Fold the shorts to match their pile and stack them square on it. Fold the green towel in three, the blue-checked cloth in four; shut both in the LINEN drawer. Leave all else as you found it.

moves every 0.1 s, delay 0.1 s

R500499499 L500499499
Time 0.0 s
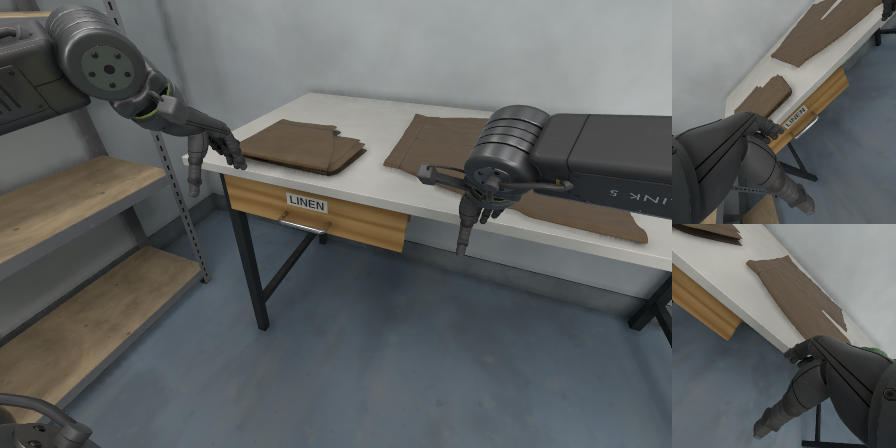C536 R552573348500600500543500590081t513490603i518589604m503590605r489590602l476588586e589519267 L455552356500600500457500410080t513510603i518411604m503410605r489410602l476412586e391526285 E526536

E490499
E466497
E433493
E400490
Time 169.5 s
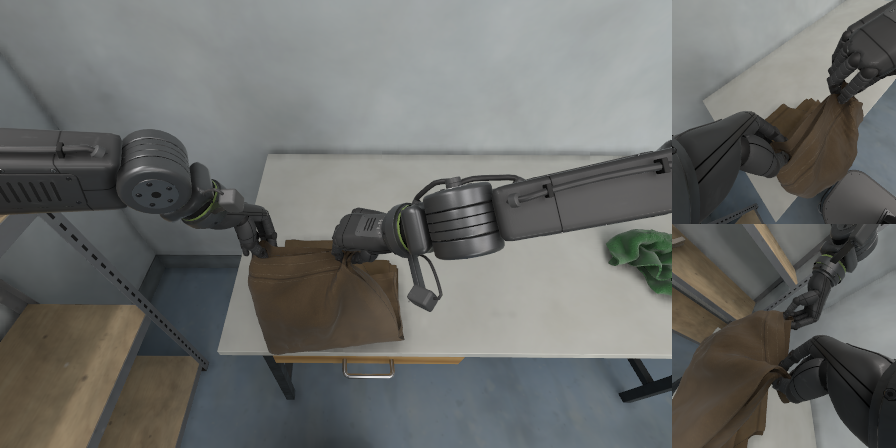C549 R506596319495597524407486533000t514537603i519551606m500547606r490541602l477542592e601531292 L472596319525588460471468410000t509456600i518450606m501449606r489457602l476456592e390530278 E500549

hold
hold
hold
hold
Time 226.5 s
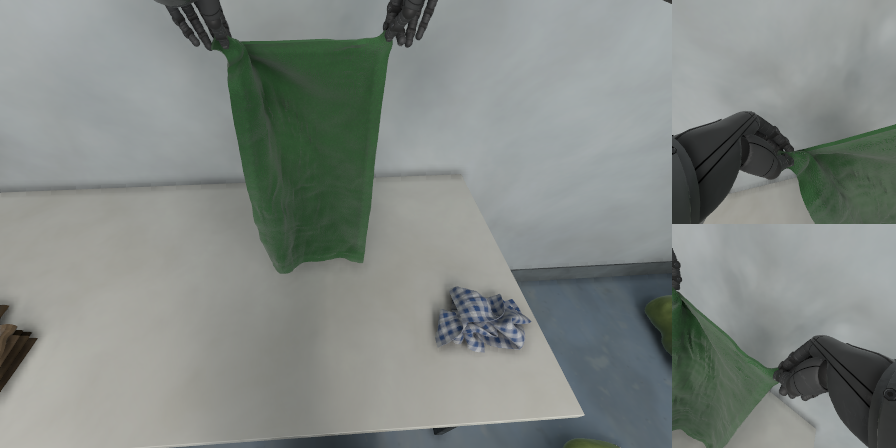C548 R520535371473596507478487597000t519545601i518553608m504533599r489538602l477540592e591516295 L460535369513593534537527411000t512463603i518450606m504451607r490459602l477457592e407503280 E500549

hold
hold
hold
hold
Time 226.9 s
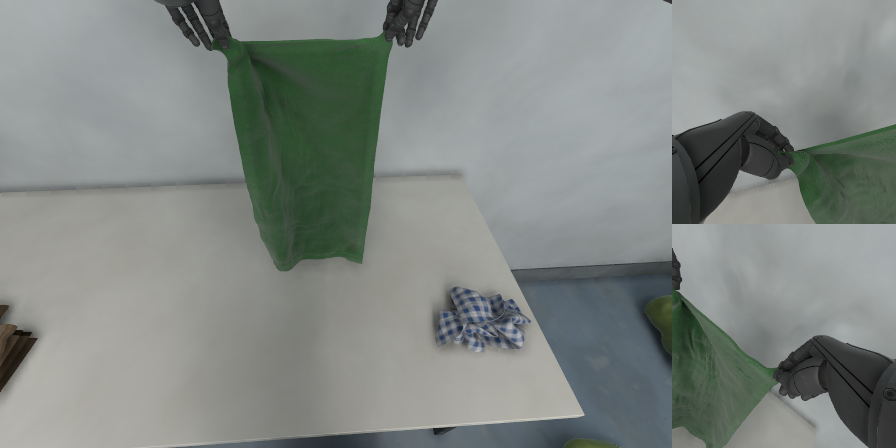C548 R520535371473596507478487597000t519545601i518553608m504533599r489538602l477540592e591516295 L460535369513593534537527411000t512463603i518450606m504451607r490459602l477457592e407503280 E500549

hold
hold
hold
hold
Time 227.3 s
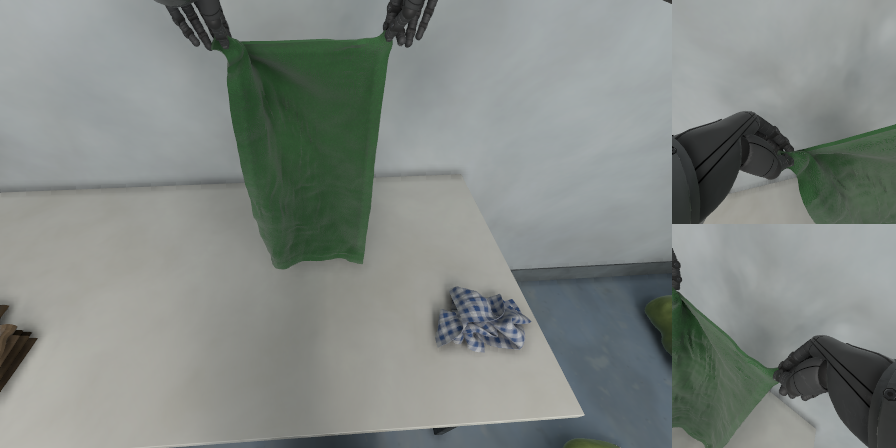C548 R520535371473596507478487597000t519545601i518553608m504533599r489538602l477540592e591516295 L460535369513593534537527411000t512463603i518450606m504451607r490459602l477457592e407503280 E500549

hold
hold
hold
hold
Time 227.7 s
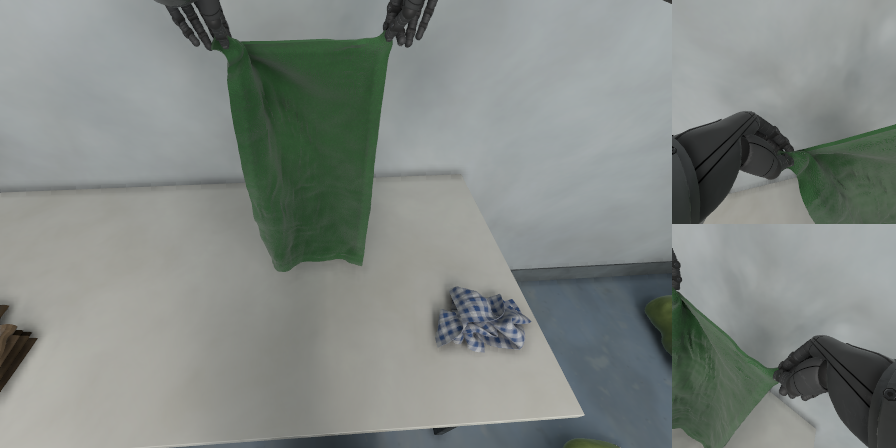C548 R520535371473596507478487597000t519545601i518553608m504533599r489538602l477540592e591516295 L460535369513593534537527411000t512463603i518450606m504451607r490459602l477457592e407503280 E500549

hold
hold
hold
hold
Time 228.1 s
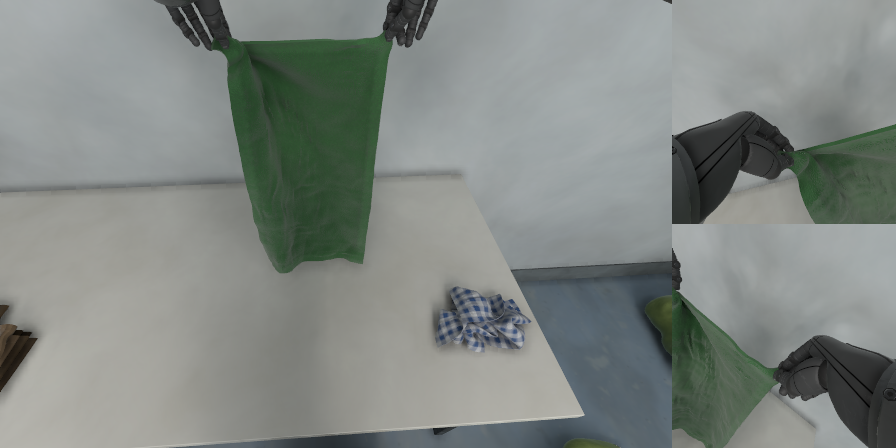C548 R520535371473596507478487597000t519545601i518553608m504533599r489538602l477540592e591516295 L460535369513593534537527411000t512463603i518450606m504451607r490459602l477457592e407503280 E500549

hold
hold
hold
hold
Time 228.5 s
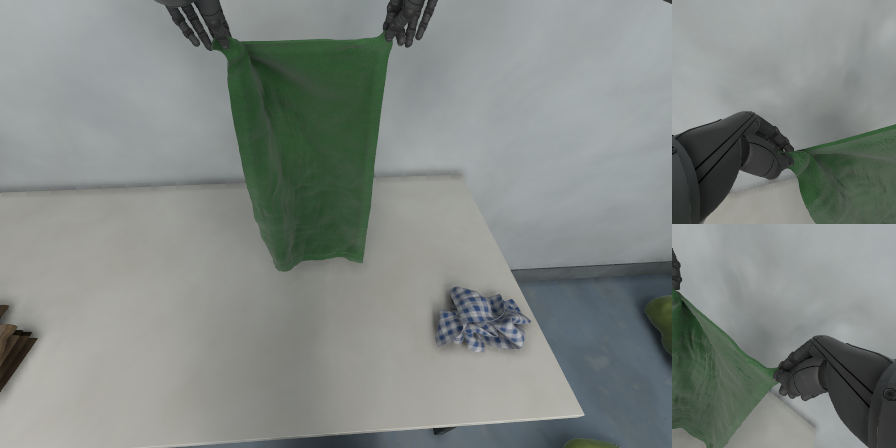C548 R520535371473596507478487597000t519545601i518553608m504533599r489538602l477540592e591516295 L460535369513593534537527411000t512463603i518450606m504451607r490459602l477457592e407503280 E500549

hold
hold
hold
hold
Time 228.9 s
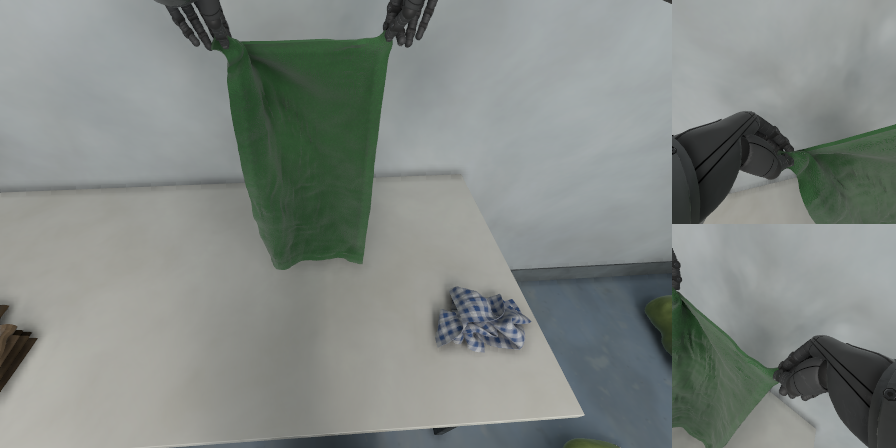C548 R520535371473596507478487597000t519545601i518553608m504533599r489538602l477540592e591516295 L460535369513593534537527411000t512463603i518450606m504451607r490459602l477457592e407503280 E500549

hold
hold
hold
hold
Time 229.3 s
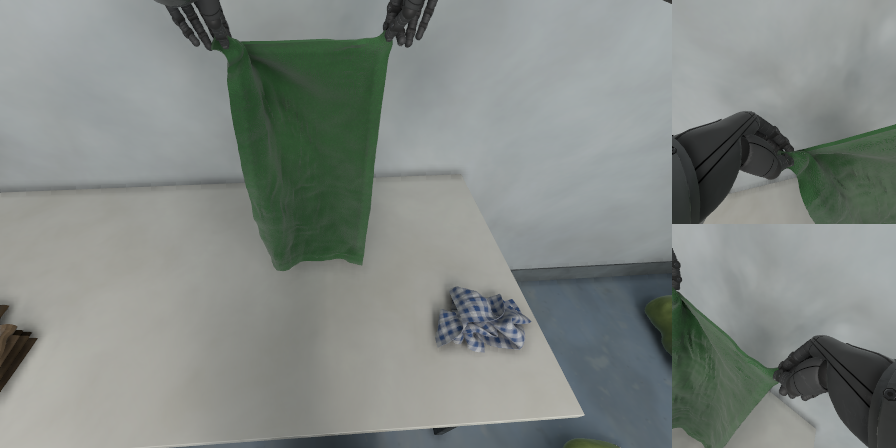C548 R520535371473596507478487597000t519545601i518553608m504533599r489538602l477540592e591516295 L460535369513593534537527411000t512463603i518450606m504451607r490459602l477457592e407503280 E500549

hold
hold
hold
hold
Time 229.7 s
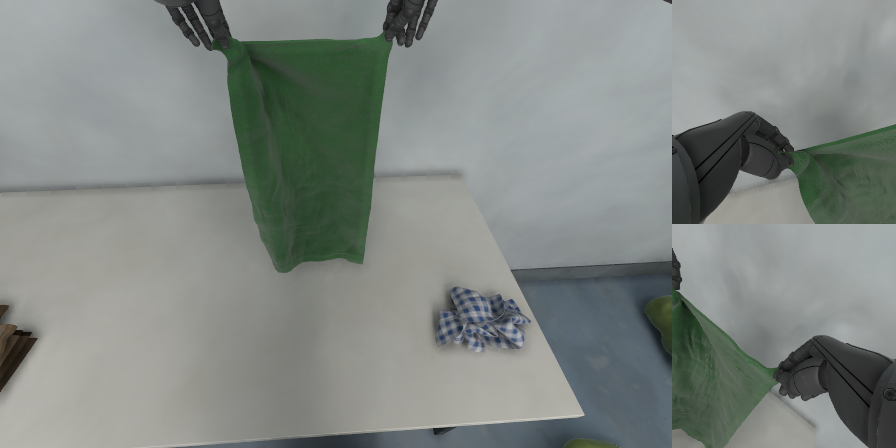C548 R520535371473596507478487597000t519545601i518553608m504533599r489538602l477540592e591516295 L460535369513593534537527411000t512463603i518450606m504451607r490459602l477457592e407503280 E500549

hold
hold
B500502500
B502507500
B505514501
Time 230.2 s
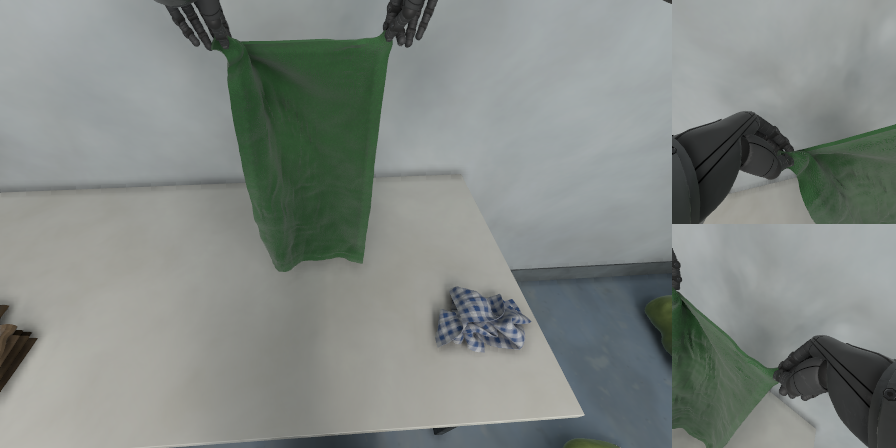C548 R520535371473596507478487597000t519545601i518553608m504533599r489538602l477540592e590516295 L460535369513593534537527411000t512463603i518450606m504451607r490459602l477457592e407503280 E500549

B507521502
R496500501 B509528502
L495500501 B511536502
B513542502
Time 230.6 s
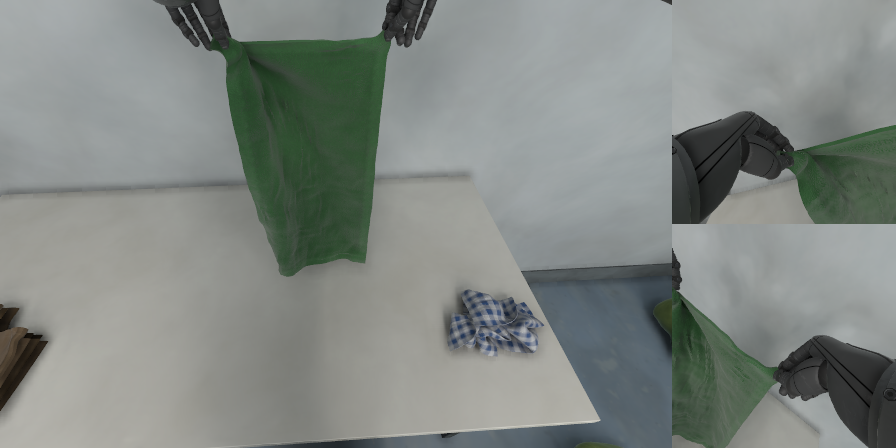C548 R519535371473596507478486597000t519545601i518553608m504533599r489538602l477540592e589516296 L460535369513593534537527411000t512463603i518450606m504451607r490459602l477457592e406503281 E500549

B515547503
B516552504
B517557504
B519561504
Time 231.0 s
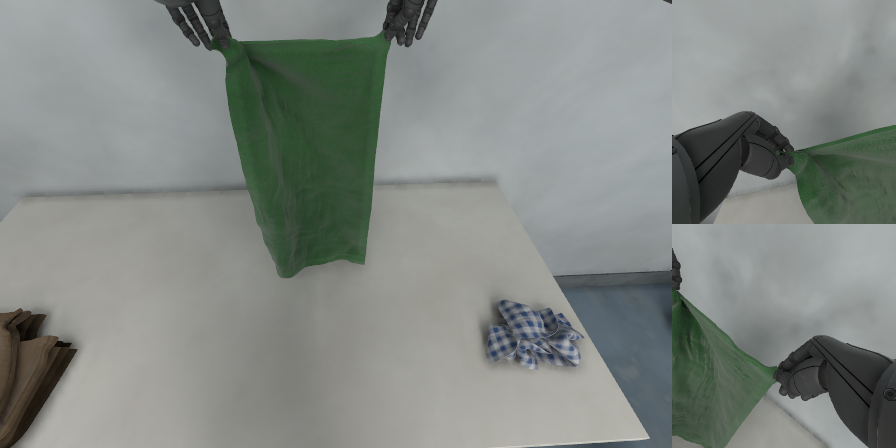C548 R520535371473596507478486597000t519545601i518553608m504533599r489538602l477540592e590516295 L460535369513593534537527411000t512463603i518450606m504451607r490459602l477457592e407503281 E500549

B520564504
B521566504
B521567504
B521567504
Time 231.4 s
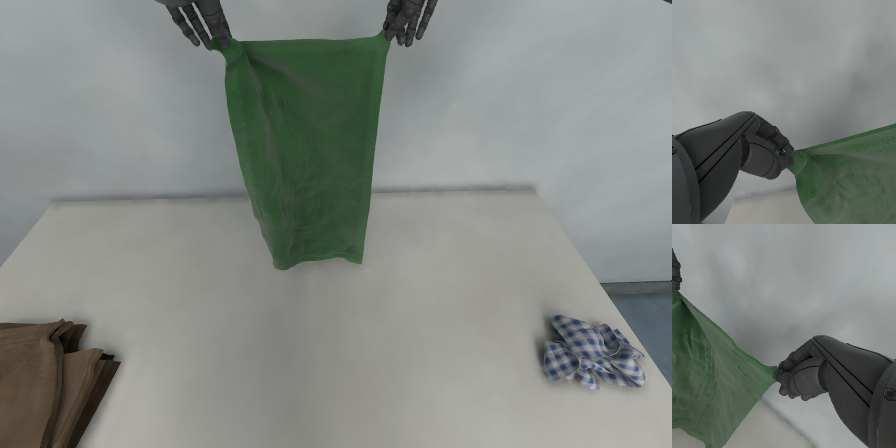C548 R520535371473596507478487597000t519545601i518553608m504533599r489538602l477540592e590516295 L460535369513593534537527411000t512463603i518450606m504451607r490459602l477457592e407503280 E500549

B521567504
B520566504
B520564504
B519561504
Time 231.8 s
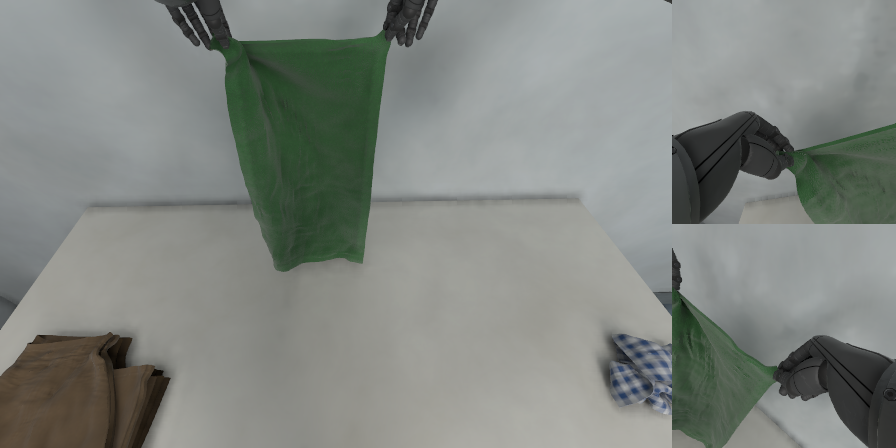C548 R520535371473596507478487597000t519545601i518553608m504533599r489538602l477540592e591516295 L460535369513593534537527411000t512463603i518450606m504451607r490459602l477457592e408503280 E500549

B518557504
B516553504
B515548503
B513542502
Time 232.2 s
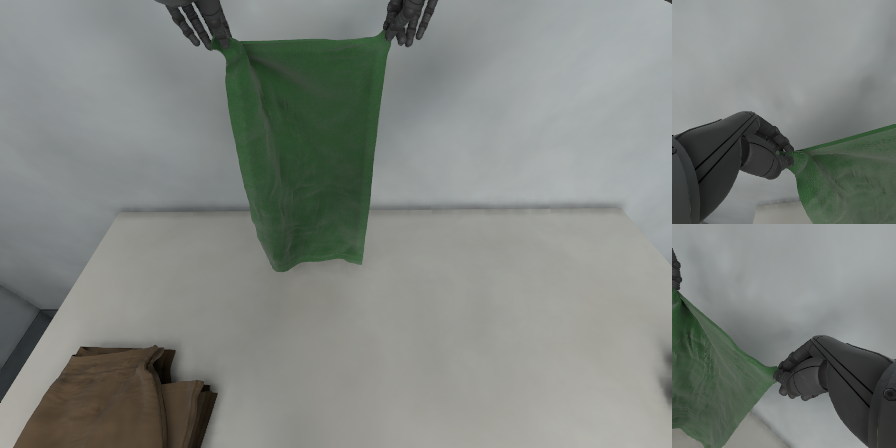C548 R520535371473596507478487597000t519545601i518553608m504533599r489538602l477540592e591516295 L460535369513593534537527411000t512463603i518450606m504451607r490459602l477457592e408503280 E500549

B511536502
B509530502
L503498499500500500500 B507523502
B505515501
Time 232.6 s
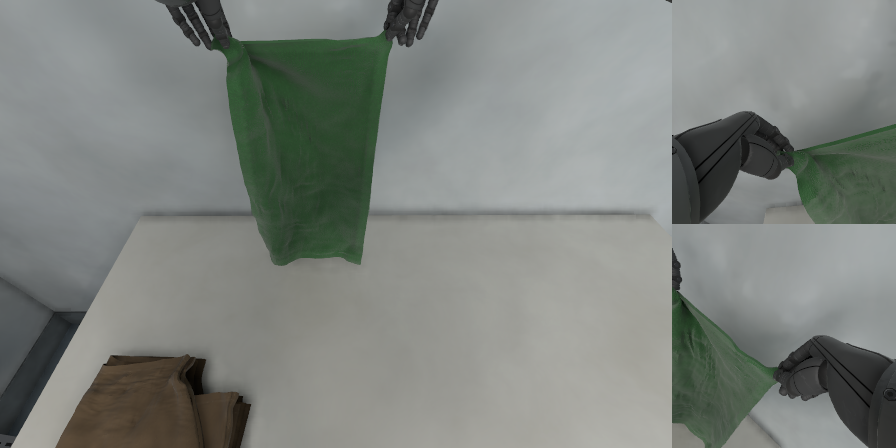C548 R520535371473596507478487597000t519545601i518553608m504533599r489538602l477540592e590516295 L460535369513593534537527411000t512463603i518450606m504451607r490459602l477457592e407503280 E500549

B503507501
hold
hold
hold
